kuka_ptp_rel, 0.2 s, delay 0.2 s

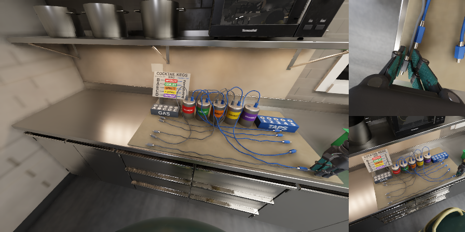R joints 156 32 -34 111 -18 -31 67, 525 -664 44, 2 1 -100, 99 -12 2, 18. Torso joints 660. Base. Camera 138 8 603, 80 11 -60, 13 -99 0

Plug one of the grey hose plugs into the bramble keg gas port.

PTP_REL {A1 1.95, A2 -3.15, A3 -0.34, A4 2.57, A5 2.68, A6 4.19, A7 4.97}
GRIP(0.2)
